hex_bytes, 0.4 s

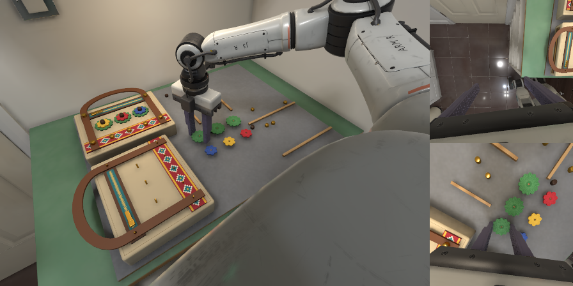R -48 460 446, 0 100 0, 82 0 -57, 47. L -430 242 -44, 0 100 0, 75 0 66, 128. Base. Head -41 48. Camera 489, 0 75 67, 100 0 0

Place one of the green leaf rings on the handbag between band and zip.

7D880C71B7FE8007AAB72800800800800800800000800800800800800
